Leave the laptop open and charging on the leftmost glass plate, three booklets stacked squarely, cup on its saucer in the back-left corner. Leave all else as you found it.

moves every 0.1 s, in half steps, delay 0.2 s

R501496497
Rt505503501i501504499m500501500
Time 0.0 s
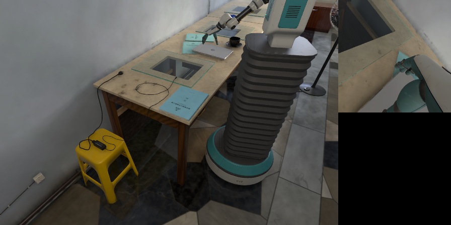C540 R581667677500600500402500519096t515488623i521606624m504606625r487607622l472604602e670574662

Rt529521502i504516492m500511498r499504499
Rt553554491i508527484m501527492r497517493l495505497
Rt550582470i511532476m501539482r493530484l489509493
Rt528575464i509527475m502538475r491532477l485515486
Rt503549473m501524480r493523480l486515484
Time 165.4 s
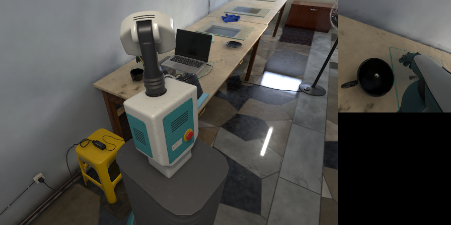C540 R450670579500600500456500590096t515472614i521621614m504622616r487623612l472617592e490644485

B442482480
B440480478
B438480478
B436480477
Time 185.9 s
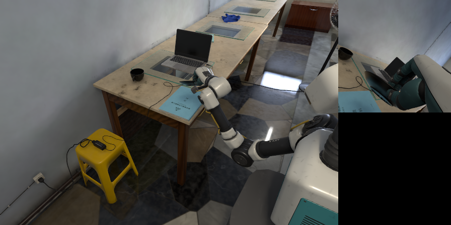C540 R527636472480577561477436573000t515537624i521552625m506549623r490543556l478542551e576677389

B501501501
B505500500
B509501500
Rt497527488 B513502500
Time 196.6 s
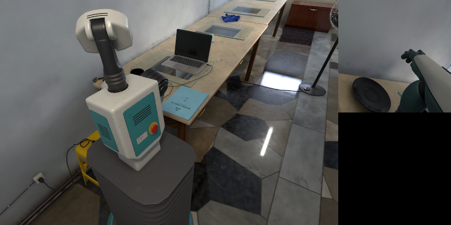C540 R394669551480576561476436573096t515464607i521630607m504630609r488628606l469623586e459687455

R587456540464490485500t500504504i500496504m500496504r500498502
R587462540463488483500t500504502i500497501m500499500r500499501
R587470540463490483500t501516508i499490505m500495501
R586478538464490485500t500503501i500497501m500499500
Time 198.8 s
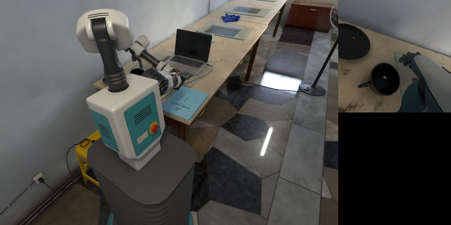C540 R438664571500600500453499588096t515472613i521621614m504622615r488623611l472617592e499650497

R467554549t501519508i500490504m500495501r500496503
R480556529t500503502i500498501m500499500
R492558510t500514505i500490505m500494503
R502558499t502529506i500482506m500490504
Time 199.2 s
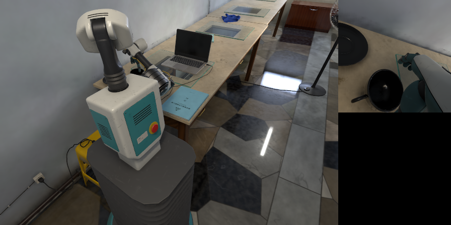C540 R432675582500600500453500588096t515482619i521615617m504619616r488618615l472612597e481656496

R503554498t500495498i500502499m500502500
R501534497500500500500t500485494i501510496m500504500
Rt497478491i500513495
Rt499491496i500505498m500501500
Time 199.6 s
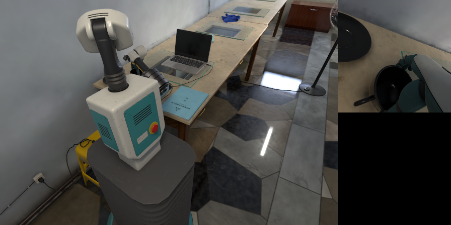C540 R431685583500600500453500588096t516495623i521606621m504612619r488618615l472612597e482659494

Rt500498499
Ri500499501
hold
hold
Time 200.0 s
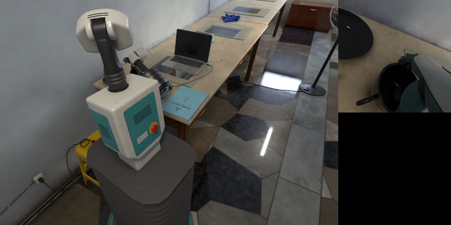C540 R431687583500600500453500588096t515476616i521618617m504618619r488618615l472612597e482660494

R501494497
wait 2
Rt500505503i500493504m500495503r500495503l500490507
hold
Ri500493504m500495503r500495503
Rt500503501i500496502m500495503r500495503l500496502
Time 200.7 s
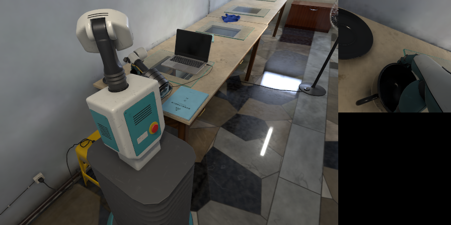C540 R431687583500600500453500588096t515478618i521614620m504615620r488616616l472607601e482659494

Ri500499500m500496503r500496503l500496502
Rt500505503m500495503r500495503
Rm500495502r500495502l500502499
Rt500505503m500494501r500494501
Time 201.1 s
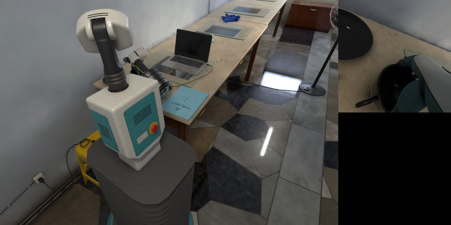C540 R431687583500600500453500588096t515483620i521610622m504609624r488609621l472599605e482659494

Ri500501500m500495501r500495500
Rt500502501m500495500r500495500
Rt500515504i500494502m500496501r500499500
Rt500529505i500486504m500492501r500497501
Rt501542505i499482505m500489501
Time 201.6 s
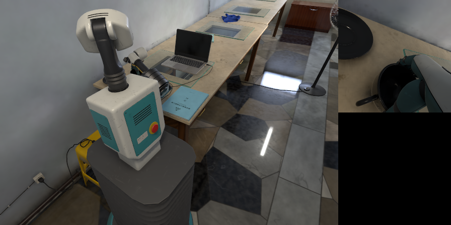C540 R431687583500600500453500588096t515485622i521612621m504605625r488603621l472602604e482659494

Rm500487501r500493502
Rt499533502i499483504m501485501r501491502
Ri499481504m501484501
Rt498531502
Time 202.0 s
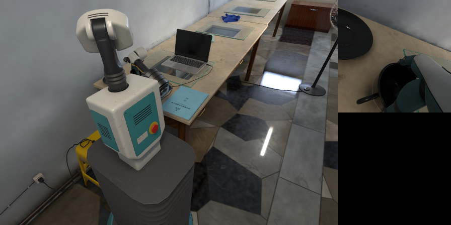C540 R431687583500600500453500588096t516494625i521610622m503606625r487605621l472602604e482659494

hold
Rt497532502i500485504
hold
hold
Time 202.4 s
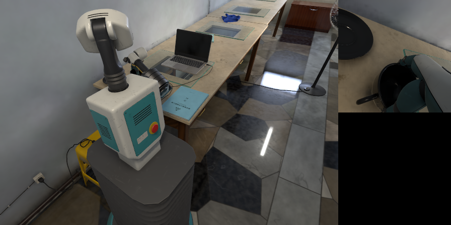C540 R431687583500600500453500588096t516493624i521606622m503605625r487604622l472602604e482659494

hold
hold
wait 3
R501476497
R501452497
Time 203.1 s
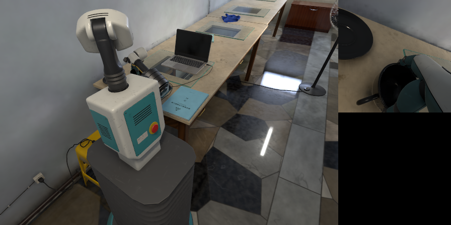C540 R431687583500600500453500588096t515493624i521607622m504605625r487604622l472602604e482659494

R499426498
R494416494t497531503i499485504m502485501
R473424487
R446442478
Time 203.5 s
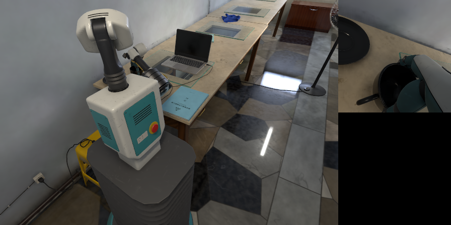C540 R431678583500600500453500588096t515493624i521607622m504605625r487604622l472602604e482657496

R416468468
R398482462
R389490459
R389490459
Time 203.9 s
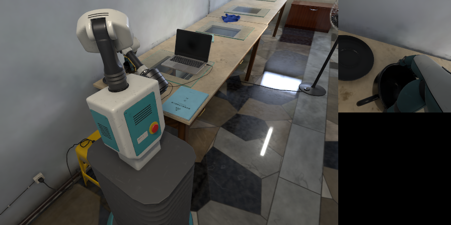C540 R416669578500600500453500588096t514492624i522607622m504605625r487604622l472602604e465656495

R392490459
R397490461
R431492473
Rt500532503i498486503m501485501r501491502
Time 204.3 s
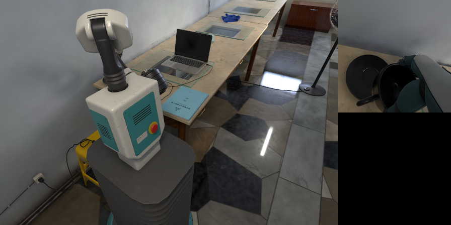C540 R394668570500600500453500588096t514492624i522607622m504605625r488604622l472602604e445655489

hold
hold
hold
R487516520
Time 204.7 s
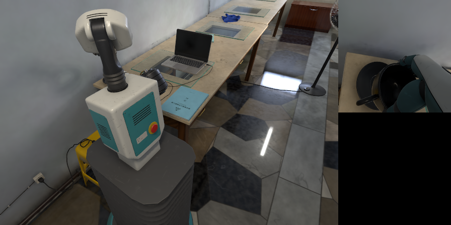C540 R391668569500600500453500588096t515492624i521606622m504605626r488603622l472602604e442655488

R474538542
R472556546
R481554533
R490544518
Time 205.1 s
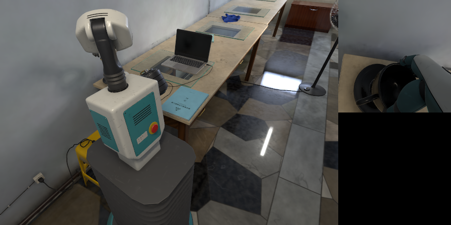C540 R388673574500600499453501588096t515492624i521606622m504605626r488603622l472602604e440652488

R497530507
R501524497
R501522494
R501512497
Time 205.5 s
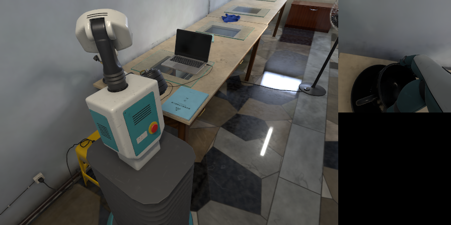C540 R386683578500600500453500588096t515492624i521606622m504605626r488603622l472602604e437648489

R501500497
hold
hold
Rt498530503m500485501r502491502
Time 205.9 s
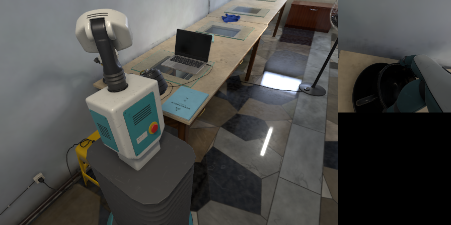C540 R386685578500600500453500588096t515492624i521606622m504605625r488603622l472602604e438649488

R501498497t499515503i499493502m500492501r501495501
Rt500501500i500500501m501500500r499500500
Rt500499500i500502499m501502500r500502500l500502498
Rt500498499i500504497m500504498r500504499l500505497
Rt500493497i500511492m500511494r501508496l500509494
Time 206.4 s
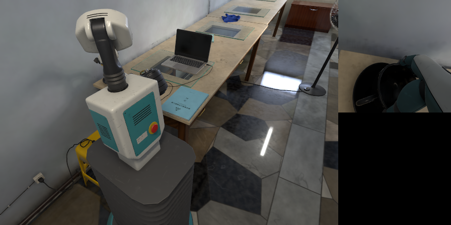C540 R386685578500600500453500588096t515489623i521609622m504605625r487604622l472602604e438649488

Rt500484490i500521484m500517488r500519488l500512491
Rt500481487i500517488m500513491
Rt499489492i500506496m500506495r500510494l499508493
Rt497497498i500495505m500501500r500501499
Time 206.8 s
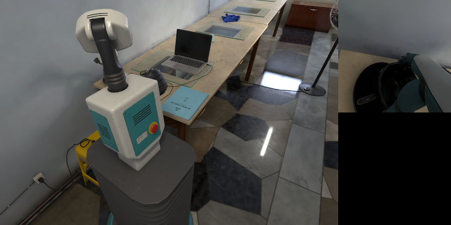C540 R386686578500600500453500588096t515477617i521624611m504619617r488618615l472613596e438649488

Rt498501502i500493507
R502496496t501501501r500499501
Rt502501501i500498502
hold
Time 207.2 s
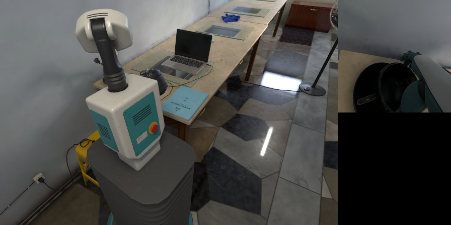C540 R386685578500600500453500588096t513471613i521622613m504622615r487623611l471618591e438649488

hold
R501476497
R501444497
R501416497
R501408497
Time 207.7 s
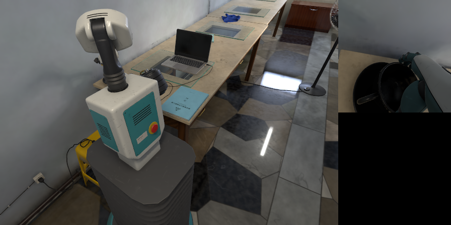C540 R386683578500600500453500588096t515472614i521621614m504622615r488623612l471618591e437648489

R502426496
R501458497
hold
R500496496
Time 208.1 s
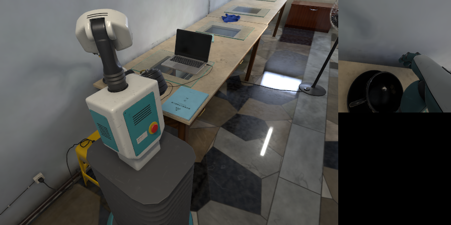C540 R386668578500600500453500588096t515472614i521621614m504622615r488623612l471618591e436643491

hold
hold
hold
hold
R501490497
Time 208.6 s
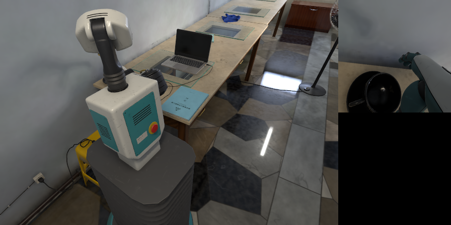C540 R386668578500600500453500588096t515472614i521621614m504622615r488623612l471618591e436643491

R501472497e500470500
R502454496e501448497
R502442496e502434496
R501454494e501438494
R501472497e500446496
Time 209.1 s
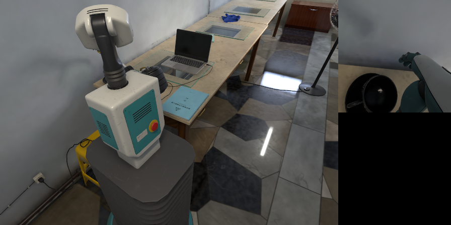C540 R386662578500600500453500588096t515472614i521621614m504622615r488623612l471618591e436639491

R499492498e501468497
hold
hold
hold
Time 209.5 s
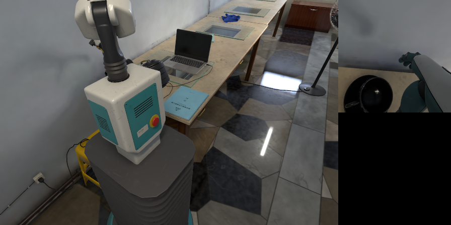C540 R386657578500600500453500588096t515472614i521621614m504622615r488623612l471618591e436629490

hold
R527454502504498510500
R552418507509496518500
R568392507515494524500
